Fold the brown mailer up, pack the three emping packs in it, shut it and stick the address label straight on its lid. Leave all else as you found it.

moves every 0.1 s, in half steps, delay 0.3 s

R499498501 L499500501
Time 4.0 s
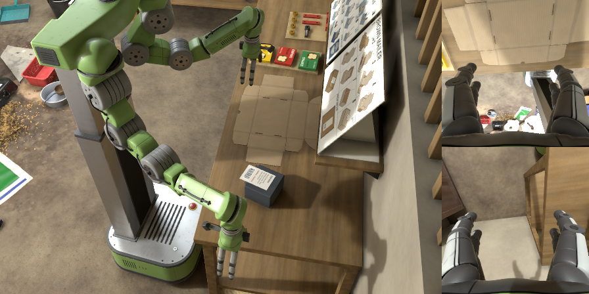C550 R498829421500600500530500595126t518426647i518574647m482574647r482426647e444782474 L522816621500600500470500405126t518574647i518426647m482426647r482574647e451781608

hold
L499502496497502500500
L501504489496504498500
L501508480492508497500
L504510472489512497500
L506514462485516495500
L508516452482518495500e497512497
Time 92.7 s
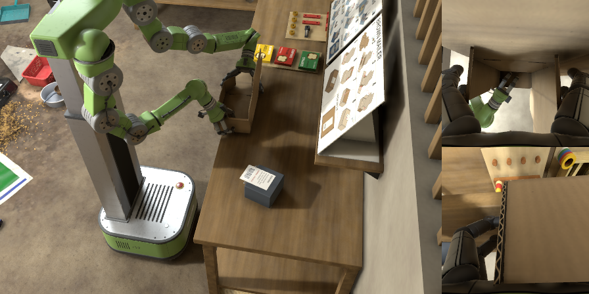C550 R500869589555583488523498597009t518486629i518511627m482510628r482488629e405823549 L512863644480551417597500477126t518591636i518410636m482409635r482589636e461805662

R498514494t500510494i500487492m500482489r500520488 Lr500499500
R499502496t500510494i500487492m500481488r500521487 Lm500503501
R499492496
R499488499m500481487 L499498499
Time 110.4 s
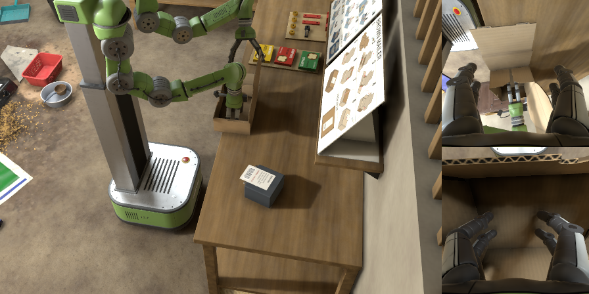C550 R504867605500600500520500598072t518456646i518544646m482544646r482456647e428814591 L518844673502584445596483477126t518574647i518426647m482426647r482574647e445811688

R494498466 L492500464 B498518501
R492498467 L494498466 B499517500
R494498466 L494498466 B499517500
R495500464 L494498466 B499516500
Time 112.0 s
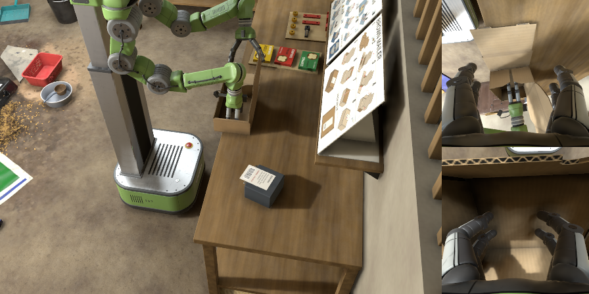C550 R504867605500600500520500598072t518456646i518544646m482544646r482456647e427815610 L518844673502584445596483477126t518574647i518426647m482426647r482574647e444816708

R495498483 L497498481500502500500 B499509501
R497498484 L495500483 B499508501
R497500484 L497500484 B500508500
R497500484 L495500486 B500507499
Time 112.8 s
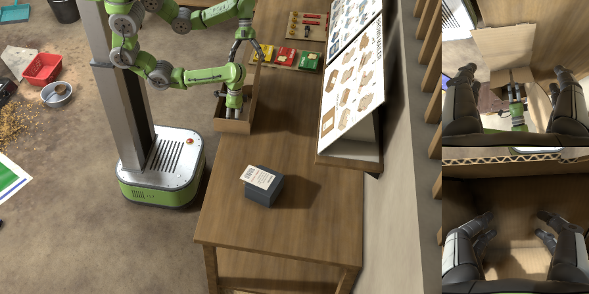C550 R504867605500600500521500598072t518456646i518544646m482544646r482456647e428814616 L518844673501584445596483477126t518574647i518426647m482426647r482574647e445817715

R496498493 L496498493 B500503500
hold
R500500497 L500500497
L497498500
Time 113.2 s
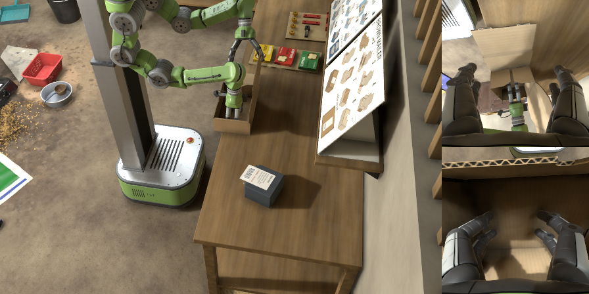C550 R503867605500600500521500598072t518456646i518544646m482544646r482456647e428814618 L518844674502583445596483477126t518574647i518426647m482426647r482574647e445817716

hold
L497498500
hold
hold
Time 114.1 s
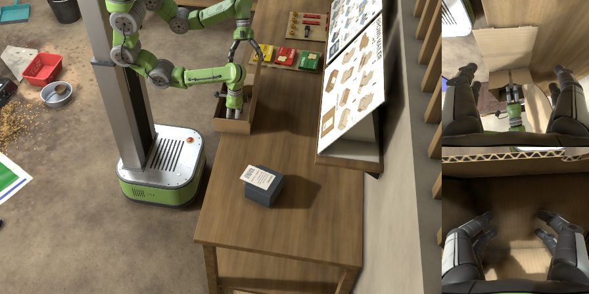C550 R504868605500600500521500598072t518456646i518544646m482544646r482457646e428815618 L516846675508584446598483487126t518572647i518428647m482428647r482572647e442818717

L455526516503436497500t500494500i500510500m500510500r500489500
Ri500499501m500499501r500498501 L455526516500434497500t500495500i500510500m500511500r500489500
Rt500499500 L456526517500434497500t500494500i500511500m500512500r500488499
L456526517500436497500t500493500i500510498m500510498r500495500
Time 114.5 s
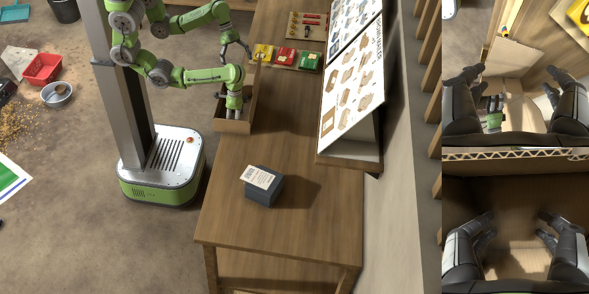C550 R504868604501600500520500598072t518457646i518545646m482545646r482457646e429815618 L507851680533584457593480532100t518559647i518442647m482442647r482557647e420827720

Rm500498500 L458526516500436497500t500492500i500504500m500504500r500495499
Rt500498500 L458526516500434497500t500491500i500503499m500503499r500497499
Ri500499502m500498501r500497501e496504501 L458526516501434499500t500502500i500505499m500504499r500496500e520502565
Ri500498502 L459526515500434497500t500497500i500513498m500512498r500488499
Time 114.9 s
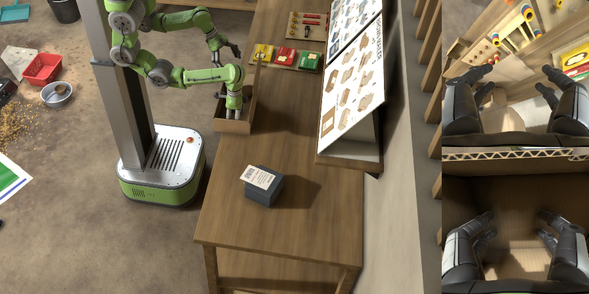C550 R504868604501600500520500598072t519457647i518545646m482545646r482457646e428815618 L498856684551583477568478570080t518551647i518455646m482456646r482546646e401824730

L462530515500436497500t500499500i500500499m500500499r500499500
L470544511495442491500t500495498i500497500m500497500
Rm500498500r500497501 L478564506490448485500t500495500i500502500m500503500r500497499
L490584504483456478500t500498499i500497501m500497501r500503500
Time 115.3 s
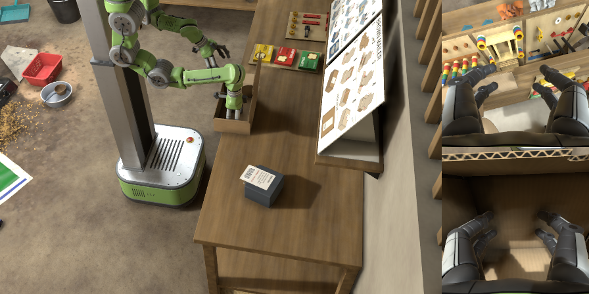C550 R504868604501600500520499598072t519456647i518544646m482544647r482457646e428815618 L489861689558582502529477593068t518547647i518463645m482462645r482538645e403823744

L499592499478466472500i500498500
Rr500496501 L502570496481480479500i500496500m500496500
L502536496489490491500
hold
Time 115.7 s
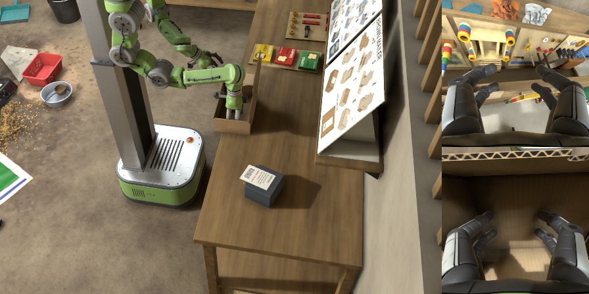C550 R504868604501600501520499598072t519456647i518544647m482544647r482457646e428815618 L486876691565575517493484598066t518542646i518460645m482460645r482540645e411824749

Rt499498500
hold
hold
hold
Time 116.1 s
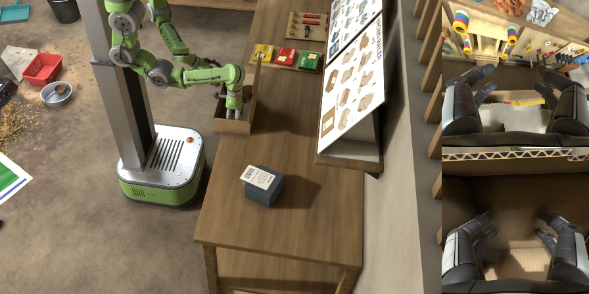C550 R504868604501600501520499598072t519456647i518544647m482544647r482457646e428815618 L486882691569571516485492599070t518543645i518457645m482457645r482543645e413825750

hold
Rm500499499r500495501 L503502497
Rt501498499 L504502496
Rr500495502
Rm500501500
Rt500498500
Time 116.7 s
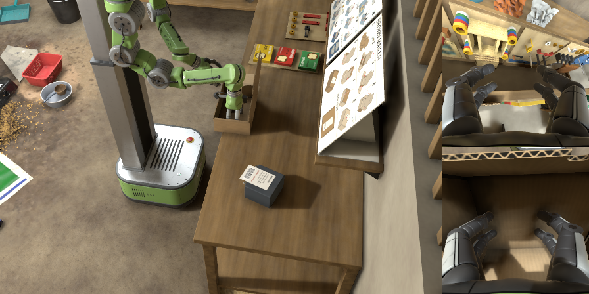C550 R504868604501600501520499598072t518456647i518544647m482543647r482457646e428815618 L486882691569571516485492599070t518543645i518457645m482457645r482543645e413825750

L503500497
L526502493496500501500
Rr500494501 L553502485487500503500
L556484485480500502500
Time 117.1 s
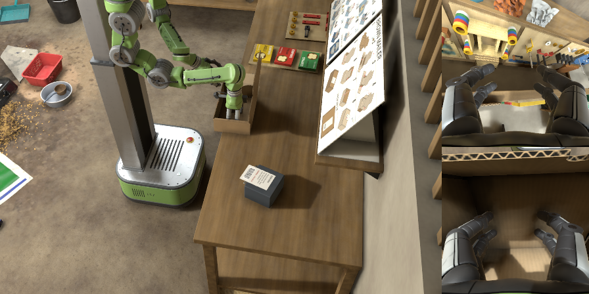C550 R504868604501600500520500598072t519456646i518544647m482543646r482457647e428815618 L486882691569571516485492599070t518543645i518457645m482457645r482543645e413825749

L539460487476500497500
Rr500494500 L524452484471502494500
Rr500493500 L520456477468506494500t500499499i500501499m500500499r500499499
Ri500498501 L517462468467510499500t500496500i500506500m500505500r500495500
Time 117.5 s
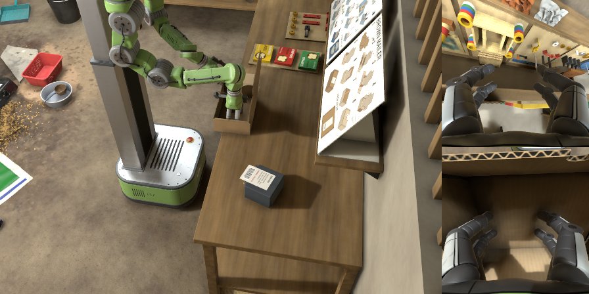C550 R504868604501600500520500598073t519456647i518544647m482543646r482457647e428815618 L495881689568573509485502599070t518543645i518457645m482457645r482543645e408826744

L516464461468516507500t500499499i500501499m500500499r500500499
L511466458472520511500
Rt499500500r500496500 L508466458478524517500m500496499r500502499
L504470459485526522500m500496499
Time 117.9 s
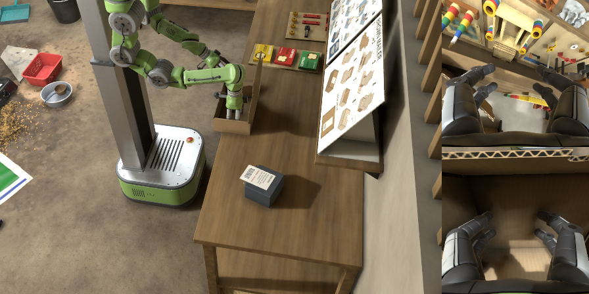C550 R504868604502600500520499598073t519455646i518544647m482543646r482455647e429815618 L498872684569572489490524597065t518541645i518460645m482461645r482540645e402824745

Rr500497500 L502472460492528524500t500499498i500500498m500498498r500499498
L500472460499530525500t500497500i500504500m500503500r500495500
Rt501500500i500499501r500498501 L497472460504530529500t500499498i500501498m500501498r500499498
L502466463510528529500t500498500i500504500m500504500r500496500
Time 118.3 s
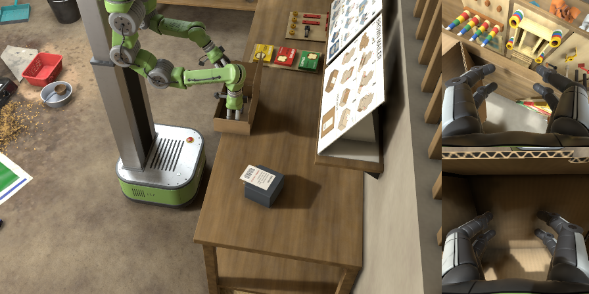C550 R504868604501600500520499598072t518455646i518544647m482543646r482454646e429815618 L499866676556576468502537593067t518542644i518459644m482459644r482542644e399824737

L509460471512526529500t500492498i500512498m500511498r500489498
Rr500499501 L520450477515524529500t500485497i500521496m500520496r500479496
L527444482519522531500i500518495m500518495r500481495
Re493504501 L535442477521520530500t500490496i500514495m500514495r500485495e634484431
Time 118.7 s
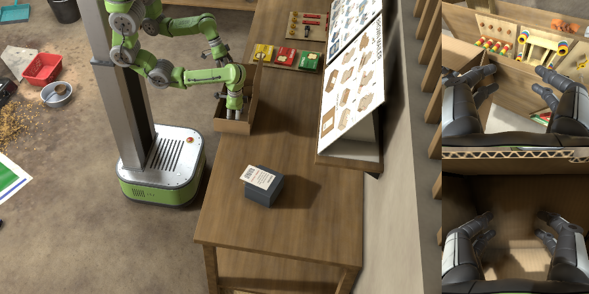C550 R504868604501600500520499598072t518456647i518544646m482543646r482454646e429815618 L499860669534586462515535592061t518539643i518462643m482463642r482538643e410828728

Rr500499501 L542446468522516528500t500496497i500506497m500505497r500494497e629466431
Rt500501500 L545454454523508523500t500508498i500491492m500489491r500509492
Rt500501500r500500501 L545464442522502518500t500502494i500491494m500488492r500509494
Rt499500500e496520501 L534478433515498511500t500505493i500484493m500486495r500513495
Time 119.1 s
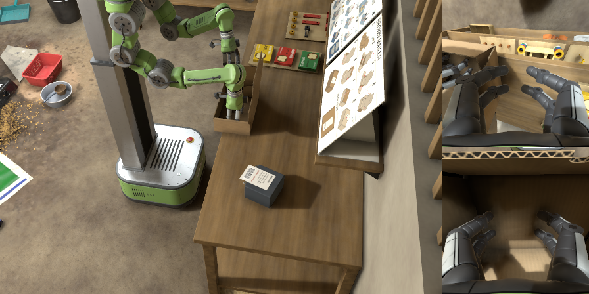C550 R504868604501600500520499598072t519456647i518544646m482543646r482455646e429815618 L503850666514594468522528593027t518525639i518481638m482482638r482518638e433827716

Rt500499500 L523488429507494502500i500486497m500492500r500509499
Rr500500501 L507506432500494494500t500505498i500488497
L495520437495496488500i500492499r500503500
Rr500501501 L489534454485496484500t500502500
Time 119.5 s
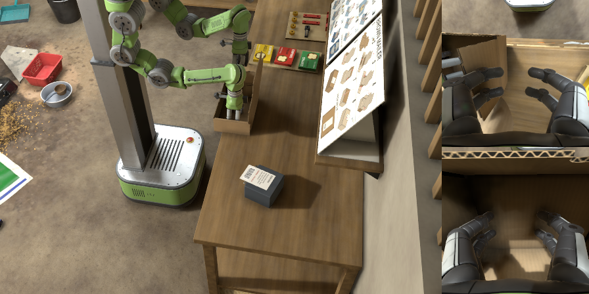C550 R504868604501600500520500598072t518457647i518545646m482543646r482455646e429814618 L512843654500598482521518596039t518528632i518472630m482471629r482527631e453817703

Ri500498501 L489542470476494479500i500499502m500502500r500499500
L491542481475492474500i500504502r500498499
L493540483481490469500t500496500i500511501m500507498r500492498
L491538481492490467500t500492498i500516498m500512496r500487495
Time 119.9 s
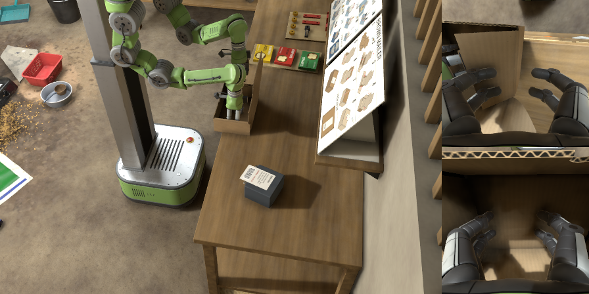C550 R504868604501600500520500598072t519457647i518545646m482543646r482455646e429815618 L512847644508597478520520596051t518532631i518465628m482469631r482531631e453822698

Ri500497501 L491536481503492468500t500490496i500518496m500515494r500484494
Rt500498499 L494534487512494468500t500501500i500499503m500496502r500504502
Rr500502500 L493534493517496468500i500494505r500509504
Rt499500500r500503501 L495540494522496470500i500490506r500510505
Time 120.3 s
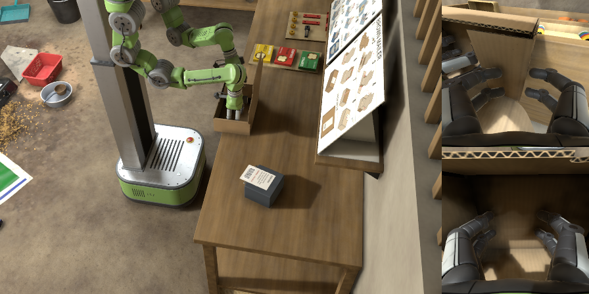C550 R504868604501600500520500598072t519457647i518545646m482543646r482455647e429815618 L511855639531590468519527594035t518527630i518475628m482478628r482522628e441828706

Rt500500501 L499540499521496473500t500500501i500497503m500501501r500501502
L499536501520498480500i500501500m500505500r500495500
Ri500497502r500503501 L498530504516500488500t500504502i500497500
L501520504512500495500t500500501i500502499m500501500r500497499
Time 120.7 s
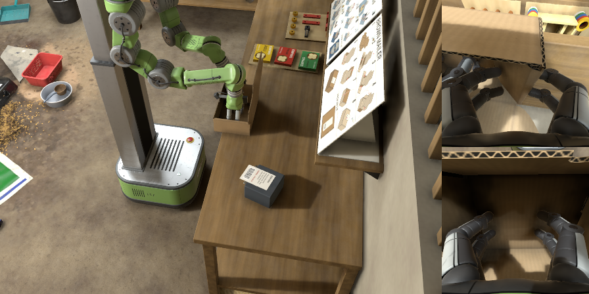C550 R504868604501600500520500598072t518456646i518544646m482543646r482455646e429815618 L511861638550584480520511597043t518529630i518470632m482472631r482529631e435830708

Rr500503501 L502512506t500491497i500510496m500506497r500492496
Rt500500499 L501508507t500483494i500521492m500515493r500483492
L502506509t500483492i500524488m500519489r500479489
L501504507t500487494i500520490m500516491r500481489
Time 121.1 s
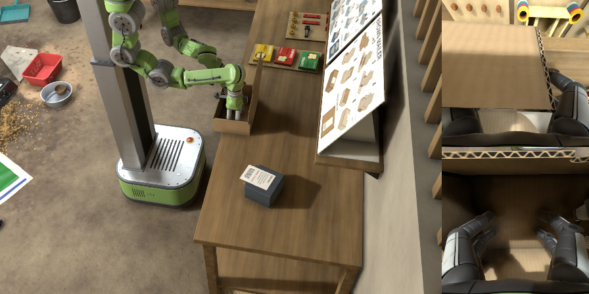C550 R504868604501600500520500598073t518456647i518545646m482543646r482455647e429815618 L511866638556582489519500598045t518530632i518469631m482477630r482525631e434830708

Ri500497501r500504500 L498502504i500514493m500512494r500483491
L498502504t500492496i500512495r500485492
Rr500505500 L498500504i500509496
Rt500498500 L500500506r500487493
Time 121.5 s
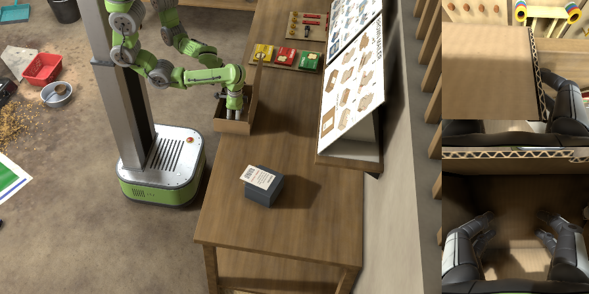C550 R504868604501600500520500598071t518457646i518544647m482543646r482455647e429815618 L512867640557582489519500598019t518518628i518483627m482487625r482517627e433830709

L500498506
Rr500506501 L500498506t500496498
L500498506
L500496506i500506497m500511495r500490494
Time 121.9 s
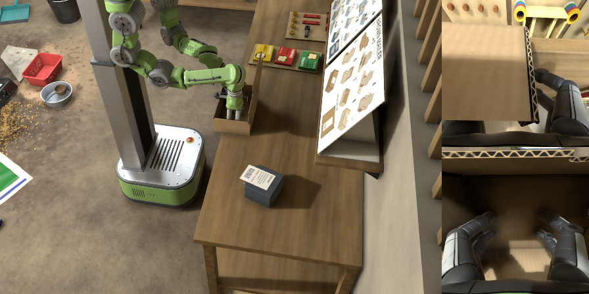C550 R504868604501600500520499598071t518457646i518544646m482543646r482455646e429815618 L512867641556582489519500598013t518515627i518486626m482488625r482514627e433831709

L500496506m500511494
Rt500498500 L500494506
Rr500507500 L500494506
Rr500507500 Lt500499499m500512493
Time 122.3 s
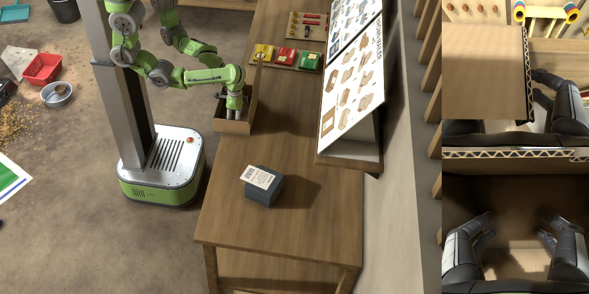C550 R504868604501600500520500598072t518456646i518544646m482543646r482455646e429815618 L512867641556582489519500598011t518513626i518487626m482488625r482513627e433831710

Rr500507501 L501494504t500490498i500513495m500520490r500484492
hold
Rr500507501 Li500512496m500520489r500483491
Ri500496502 Lm500519489r500485491
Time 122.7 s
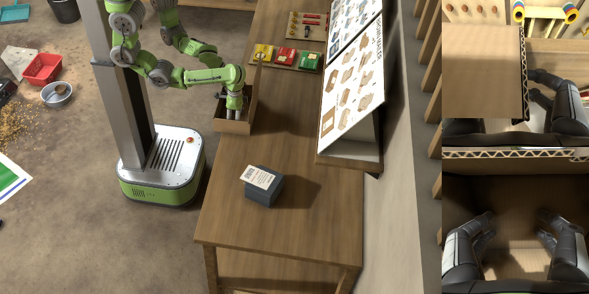C550 R504868604501600500520500598073t518456647i518544646m482543646r482455646e429815618 L512867642556582489520499598007t518512625i518488626m482489625r482511626e433831710

L503504503t500495498i500508496m500516490r500488492
L503512503t500497499i500505498m500513492r500491494
L503520503t500498500i500503499m500512493r500493495
Ri500496501 L503526503t500499500i500502500m500511494r500494496
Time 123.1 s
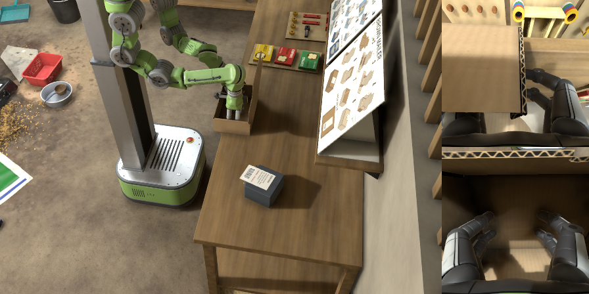C550 R504868604501600500520500598072t518456647i518545646m482543646r482455647e429815618 L511866642556582489520499598005t518510628i518489628m482489628r482510629e433831710

Rr500508500 L503534503t500500501i500500501m500510495r500495497
L501538504m500509496r500495499
L501536504i500499501
L501540504t500498499i500502498m500505500r500496499
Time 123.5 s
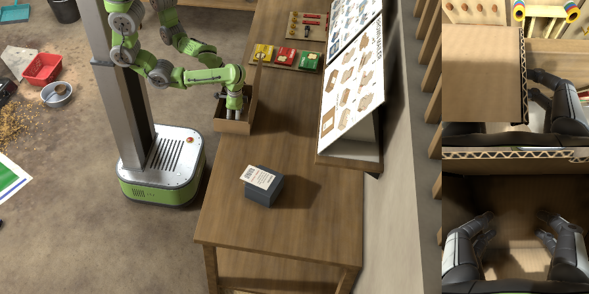C550 R504868604501600500520499598072t518456647i518544647m482543646r482455647e429815618 L512867642557581488520500598005t518511628i518489628m482489626r482511627e432831710

Ri500496501
R493524498 L502538506
hold
Rr500506501 Lt500498499
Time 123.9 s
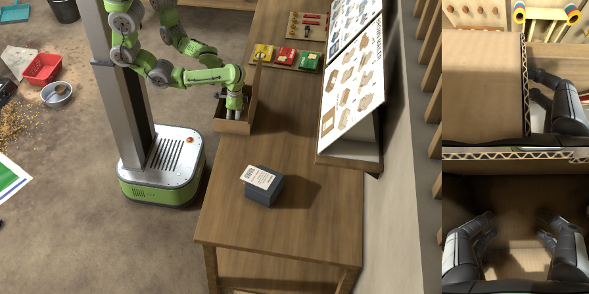C550 R504868604501600500520499598072t518456647i518544647m482543646r482457647e429815618 L511869642556582488520500598006t518512629i518489628m482490627r482511628e433831710

hold
hold
R493492498 L502524506500500494500
R493460498r500505500 L502512506
R502428496i500499500r500501500 L504502504
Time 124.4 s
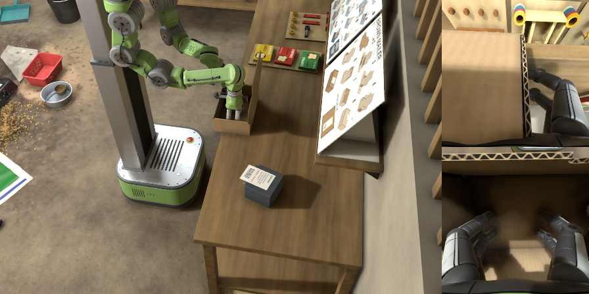C550 R504868604502600500520499598072t518456647i518544647m482543646r482457647e429815618 L511869642554583489520501598006t518512629i518489627m482490628r482511628e433831710

R500416497i500502499r500496499 L502492506
R499416501t500501500i500503499r500495499 L501492504
R497414503 L504494502t500499499i500499500m500503499r500497499
R483406502r500497500 L530496495t500500499m500502499r500498499
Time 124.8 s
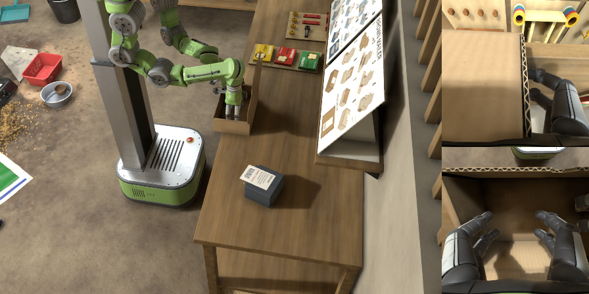C550 R503859603501600500520500598070t518455646i518541647m482543646r482461647e429813618 L511869642554583489520500598006t518512629i518489628m482489628r482511628e433831710

R470396502499500496500t500498500i500504500m500504500r500496500e480434504 L562496488t500499499e515496484
R465390509497502484500t500492500i500509500m500509500r500491500 L576496483i500501500m500504499r500497499
R466392519494502476500t500486500i500514500m500514500r500486500 L575498485500500500500t500498499i500502499m500505498r500496498
R467394526493502468500t500489500e448496514 L565500485e528490478
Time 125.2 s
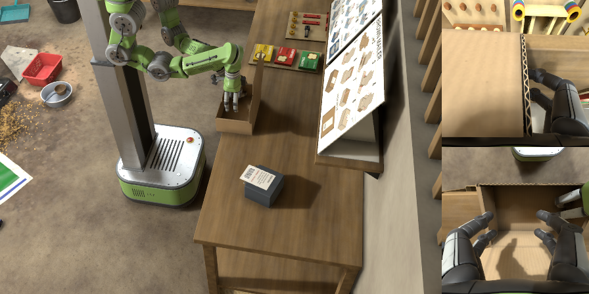C550 R501840603501600500519500598072t518456646i518544647m482543646r482457646e430804618 L516868641556582489520500598008t518512629i518488628m482489629r482511629e433831709

R470402529492500467500m500507500e455508513 L550506490499502499500m500504498r500497498e518492487
R480438520494500478500 L526504493t500499500i500501500m500501500r500499500
R491476508498500491500 L507504496t500501500i500499500m500499500r500501500
L502502496t500502500i500498500m500498500r500501500
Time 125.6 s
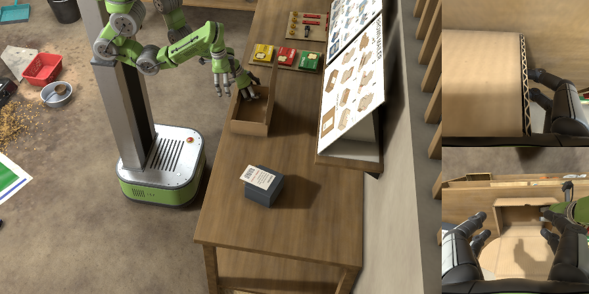C550 R496818607521598496521500598098t518443647i518557647m482556646r482443647e419797620 L531869638556582488520500598007t518512629i518489627m482489629r482511629e442828702

L499496496t500503500i500497501m500498500r500502500
L499468496t500503500i500496501m500497500r500503500
L496434496t500506500i500493501m500494500r500506500
L494404500500500500500t500511501i500488502m500488501r500511501
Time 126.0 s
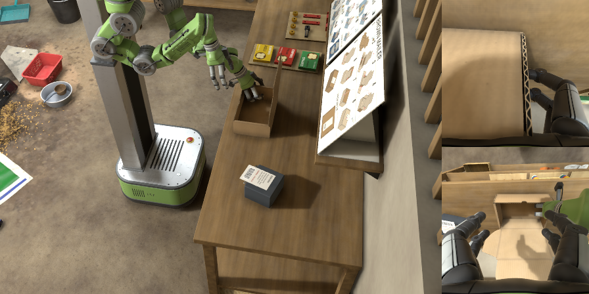C550 R494813608528596494520500598099t518442647i518558647m482558646r482442646e415799621 L533869637556582488521500598009t518513629i518488628m482488629r482513629e445827700

R497498503 L491398511t500502501i500497501m500497501r500502501
L485406537502500506500t500504501i500494501m500494501r500505501
L479422564504498510500t500507501i500491501m500491501r500509501
L474436585505498514500t500513503i500485507m500485505r500515505
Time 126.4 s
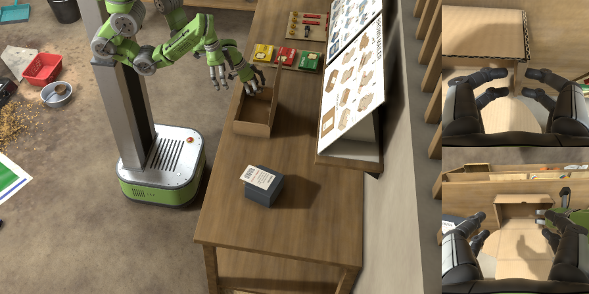C550 R494813608528596494520500598099t518442647i518558647m482558646r482442646e415798621 L533854637556582488521500598027t518522630i518479629m482480630r482520630e446826698

L472440597503498516500t500513508i500482514m500484511r500516511
L470442602503500516500t500517515i500486513m500482515r500514513
L468444603505500517500t500517512i500486509m500486510r500515510
L469446600505500517500t500518507i500482504m500482505r500519506
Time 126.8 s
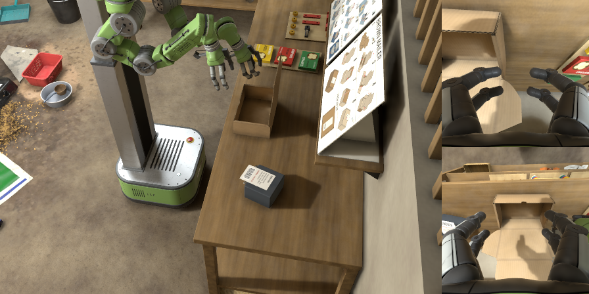C550 R494813608528596494520500598099t518442647i518558647m482558646r482442646e416798621 L528839650550586489521500598047t518531632i518468634m482469633r482531634e447825700

L470446599505498517500t500512502i500486502
L472448592506498516500t500507500
L472450586505500514500t500503499
L472452586505500514500
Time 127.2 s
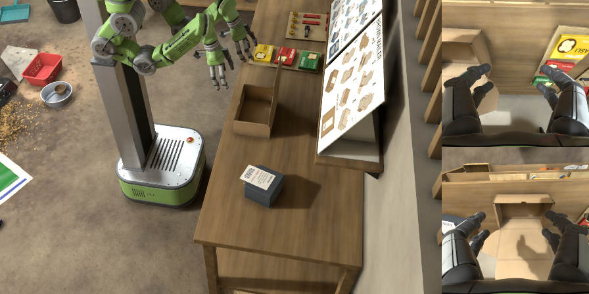C550 R494813608528596494520500598099t518442647i518558647m482558646r482442646e415798621 L521827671541591490521501598089t518553647i518447646m482448646r482552646e447822706

L471450590505498514500t500501500
L476460569504498510500
L488478538502500506500
L496492514
